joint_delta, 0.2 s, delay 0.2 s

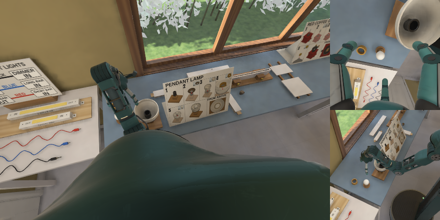R joints -15 29 108 -16 -105 -162, 517 88 1023, -8 1 -100, -97 22 8, 141, tips 0 -79 153, 68 39 153, -68 40 153. Torso joints 734. Base. Camera 91 -17 1610, 45 -13 -89, -28 -96 0

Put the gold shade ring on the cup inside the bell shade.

R449576209554693504499t500500500i500500500m500500500
